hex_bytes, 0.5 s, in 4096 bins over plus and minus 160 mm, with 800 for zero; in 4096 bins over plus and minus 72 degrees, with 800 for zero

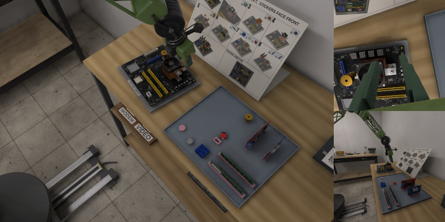R 12 737 674, 20 96 17, 62 0 -78, 36. Base. Camera 850, -6 84 53, 100 8 0

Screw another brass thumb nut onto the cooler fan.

8B7BE08127FD9657FEA65801801801
